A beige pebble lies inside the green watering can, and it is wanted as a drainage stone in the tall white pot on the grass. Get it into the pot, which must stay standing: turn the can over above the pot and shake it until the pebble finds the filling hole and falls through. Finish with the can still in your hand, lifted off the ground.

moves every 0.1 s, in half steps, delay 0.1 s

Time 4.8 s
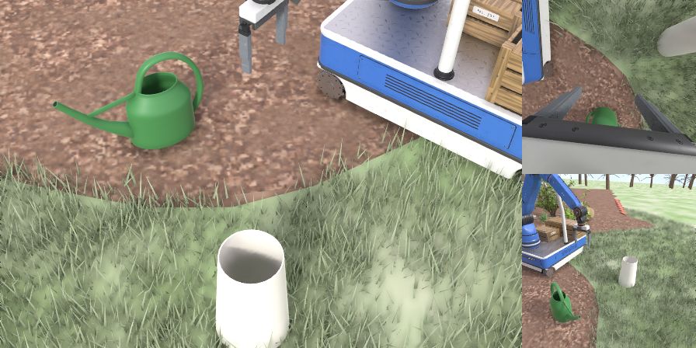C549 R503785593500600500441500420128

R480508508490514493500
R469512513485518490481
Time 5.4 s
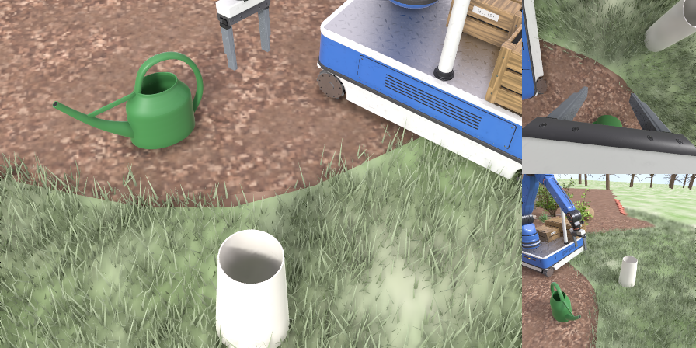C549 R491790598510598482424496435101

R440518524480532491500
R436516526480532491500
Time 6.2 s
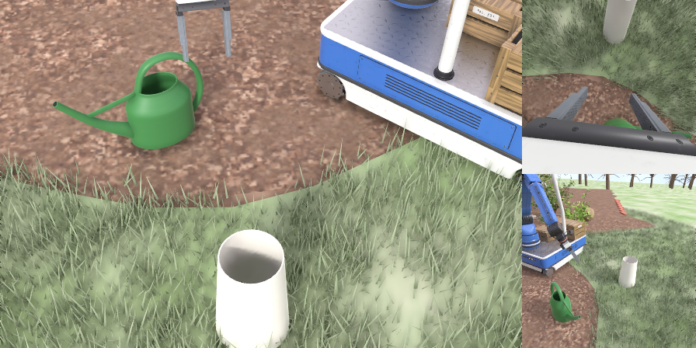C549 R462799610504588453403493478101

R425522541487536498500
R426522544487536498500
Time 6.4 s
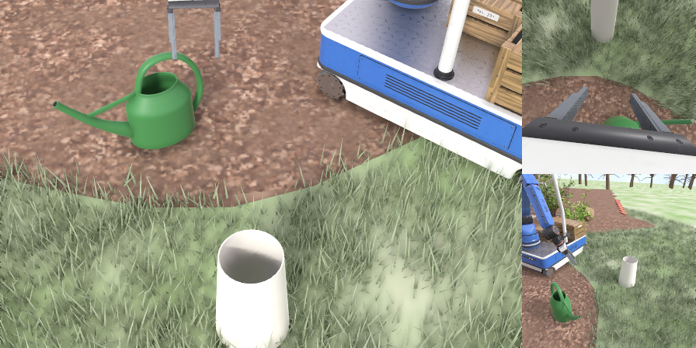C549 R454802614499586449401494492101

R427524546488536499500
R427524549490536500500
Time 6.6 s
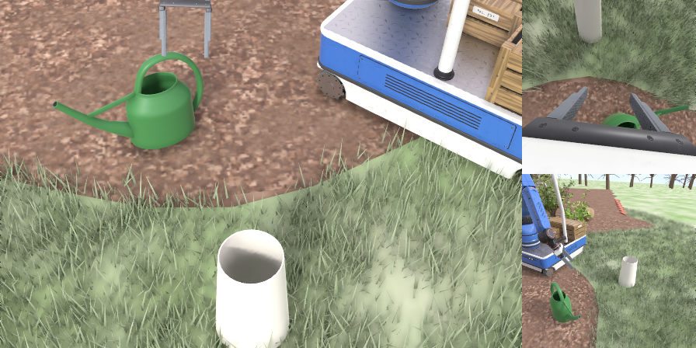C549 R447805618493584446400495505101

R429526550490538500500
R429528553491538499500
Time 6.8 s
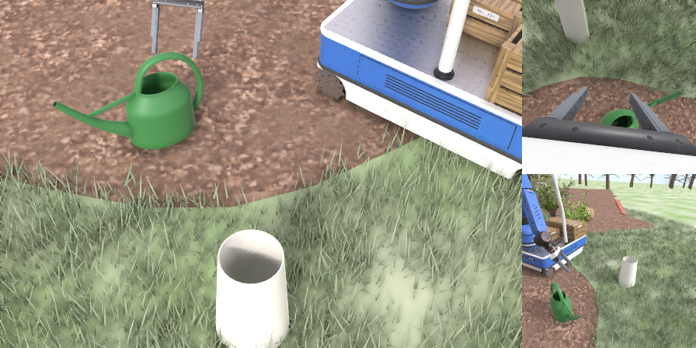C549 R439808624486582444402496518101

R432528555493538500500
R434530557494538498500
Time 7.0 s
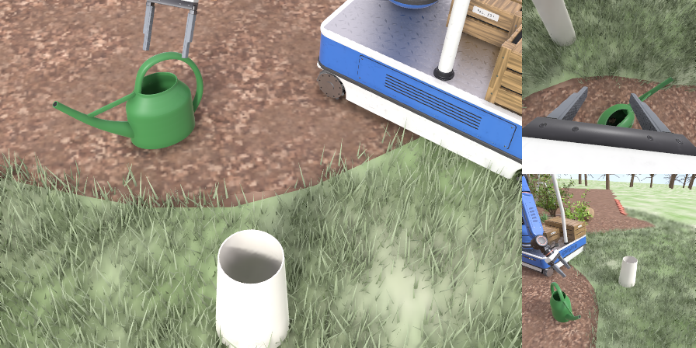C549 R432811629479580444405497531101

R442532555496536499500
R451528549496532499500
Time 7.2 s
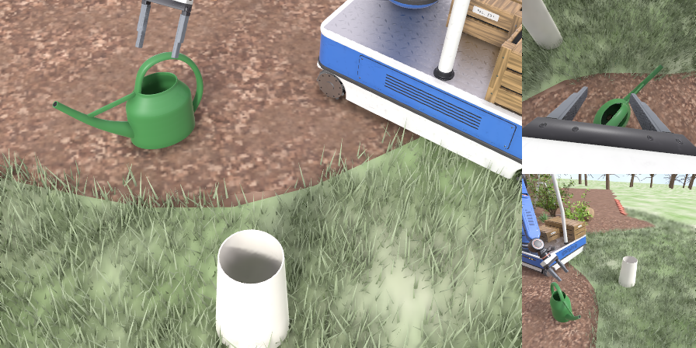C549 R426815635473579446410499543101

R463522540497526501500
R470518533498520499500
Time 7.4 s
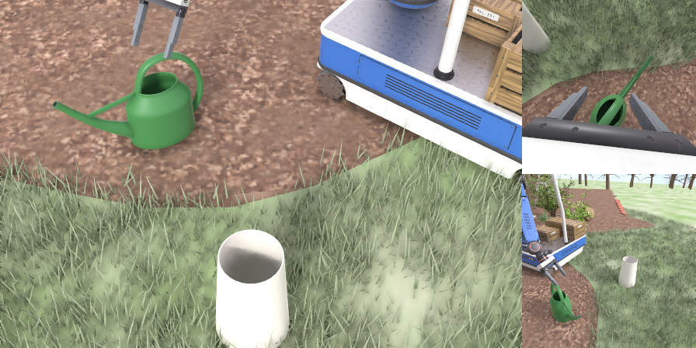C549 R421818640468579447414500552101

R482508519500512500500
hold
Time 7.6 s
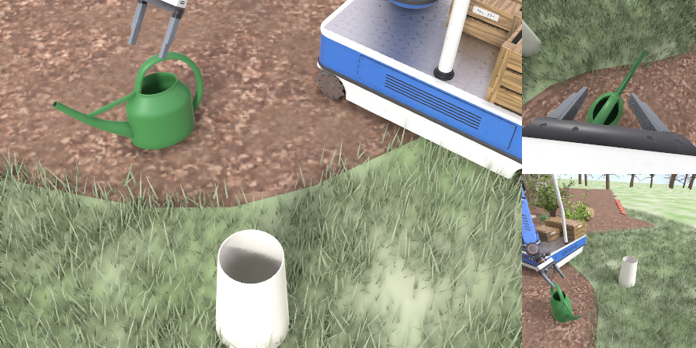C549 R419820642466579449417501556101

R501496503
hold
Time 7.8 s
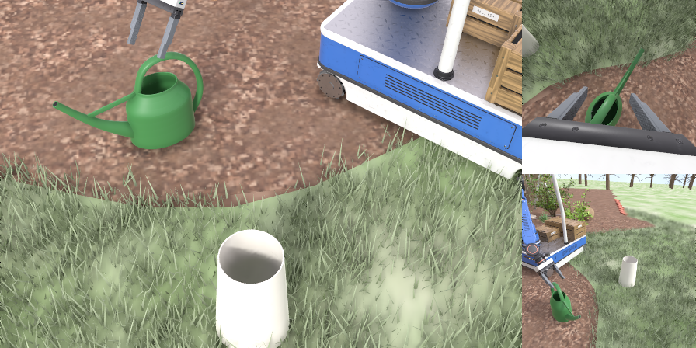C549 R419820642466579449417500556101

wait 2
R501494498
R501490498
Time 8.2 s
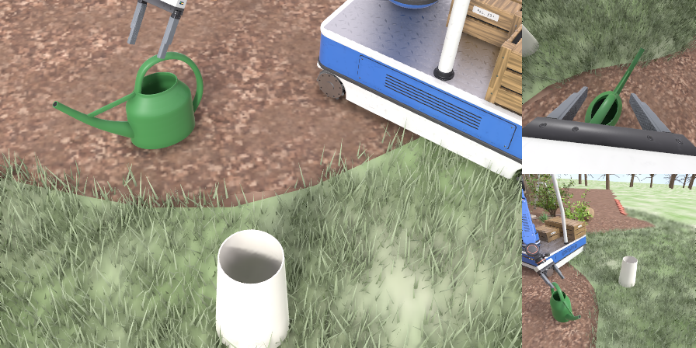C549 R419820642466579449417500556101

hold
R503492499
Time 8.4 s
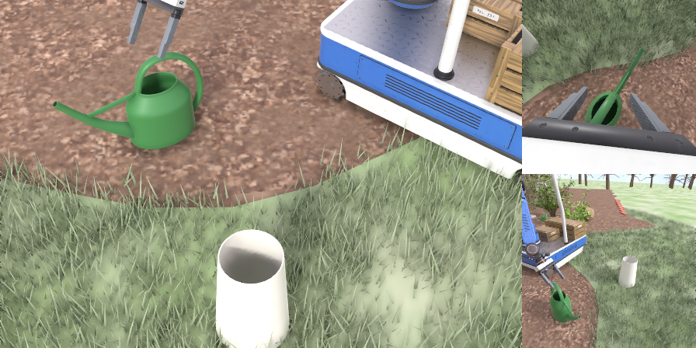C549 R419819642465579449417500556101

hold
hold
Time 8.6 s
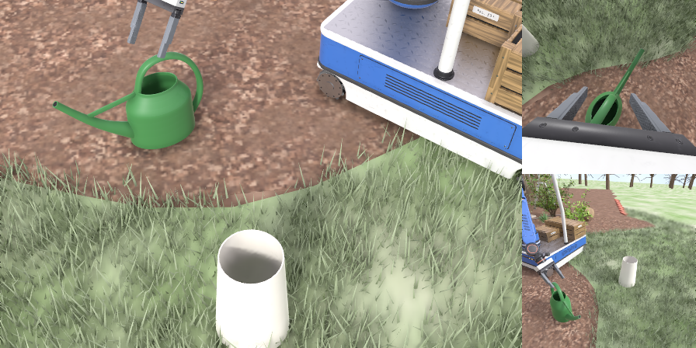C549 R419819642466579449417500556101

R497516498500500500497
R492538494
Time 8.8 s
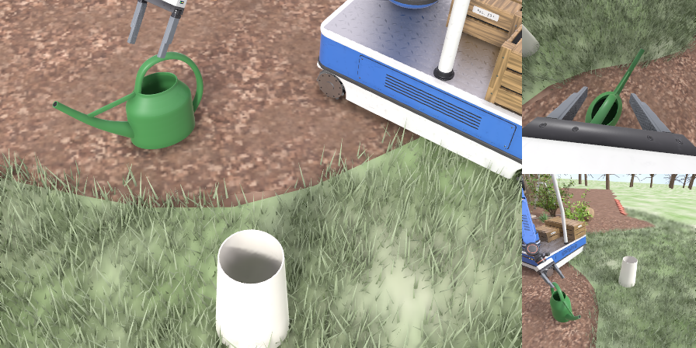C549 R419820642465579449417500556101

R490562490
R487568486
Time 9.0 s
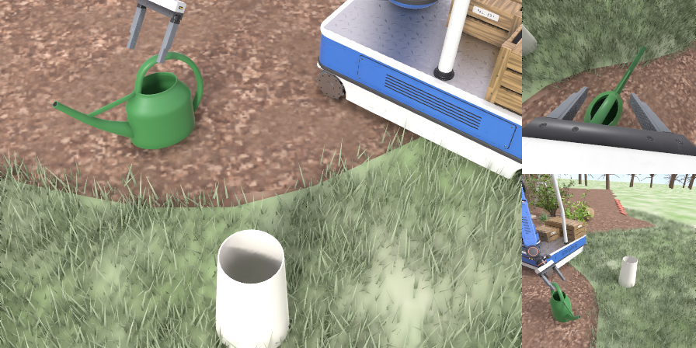C549 R418827641466579449417500556098

R487576484499498502500
R487574484
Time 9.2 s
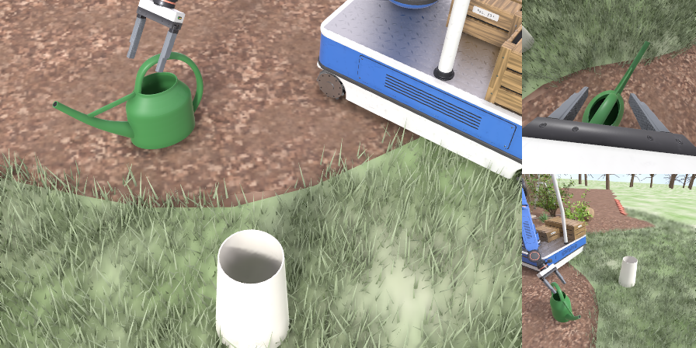C549 R416835639466579449417500555098

R489564485
R492550487
